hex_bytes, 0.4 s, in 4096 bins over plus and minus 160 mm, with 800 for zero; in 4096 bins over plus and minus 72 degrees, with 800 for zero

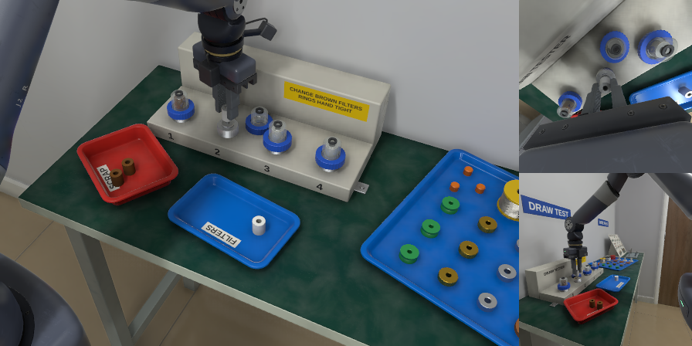R -58 633 790, 0 100 1, 72 0 -70, 20. Base. Camera 722, 0 71 70, 100 0 0

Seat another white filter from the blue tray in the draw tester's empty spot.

7FC8048B8800800800D9C800800800
